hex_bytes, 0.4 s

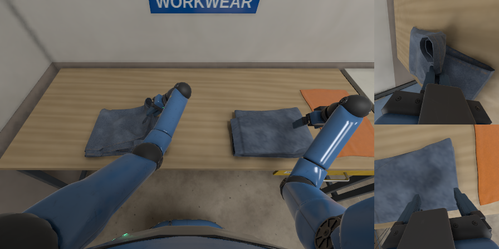R 521 618 431, 0 94 34, 100 0 0, 84. L -179 663 531, -72 70 2, 70 72 0, 14. Base. Head 0 55. Camera 1550, 0 82 57, 100 0 0

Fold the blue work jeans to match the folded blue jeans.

8008008008008008001AD7D49687AC9DD7B5801E33800800800800800
